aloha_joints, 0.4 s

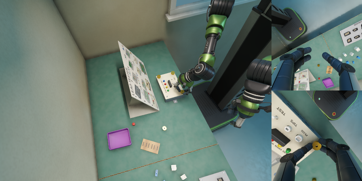R joints -47 10 61 -41 -77 -76, 416 37 65, 0 1 -100, -71 71 1, 15, tips 0 -19 145, 12 13 145, -12 14 146. L joints 12 -17 124 -24 -75 -143, 389 330 268, 0 0 -100, 65 76 1, 29, tips 0 23 145, 12 -22 147, -12 -23 147. Torso joints 833. Base. Camera 810 422 926, -13 -51 -85, -92 38 -9
[0.205, -0.294, 2.170, -0.421, -1.307, -2.494, 0.23, 0.000, 0.023, 0.145, 0.012, -0.022, 0.147, -0.012, -0.023, 0.147, -0.819, 0.179, 1.073, -0.713, -1.338, -1.332, 0.12, 0.000, -0.019, 0.145, 0.012, 0.013, 0.145, -0.012, 0.014, 0.146, 0.833, 0.000, 0.000, 0.000]

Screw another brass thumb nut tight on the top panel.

[0.205, -0.293, 2.169, -0.420, -1.308, -2.495, 0.23, 0.000, 0.023, 0.145, 0.012, -0.022, 0.147, -0.012, -0.022, 0.147, -0.740, 0.421, 0.713, -0.337, -1.748, -0.482, 0.00, 0.000, -0.002, 0.138, 0.012, 0.004, 0.142, -0.012, 0.001, 0.141, 0.833, 0.000, 0.000, 0.000]
